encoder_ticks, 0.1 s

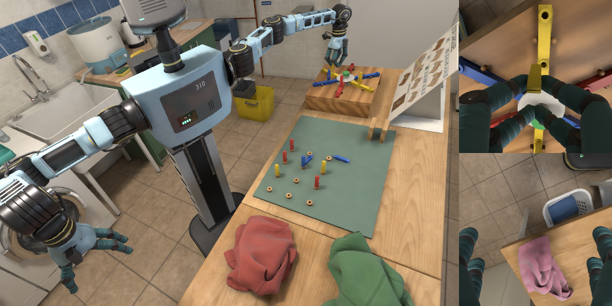R joints -50 85 69 113 -86 108 110, 360 -440 258, 0 0 -100, 0 100 0, 112, tips 19 -66 131, 19 66 131, -19 66 131, -19 -66 131. L joints 90 118 -92 57 -88 89 23, 89 767 159, 0 -2 -100, 10 99 -2, 5, tips 18 10 130, 19 -11 130, -19 -5 130, -19 4 130. Torso joints 722. Base. Camera 802 -257 776, -66 32 -68, 58 79 -19
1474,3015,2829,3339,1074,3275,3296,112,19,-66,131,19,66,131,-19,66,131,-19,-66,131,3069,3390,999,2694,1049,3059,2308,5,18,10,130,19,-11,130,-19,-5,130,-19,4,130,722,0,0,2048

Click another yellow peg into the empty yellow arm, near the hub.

1474,3015,2829,3338,1074,3275,3296,112,19,-66,131,19,66,131,-19,66,131,-19,-66,131,3075,3328,984,2579,1068,3077,2243,0,18,-16,116,20,29,96,-19,32,97,-19,-34,97,722,0,0,2048
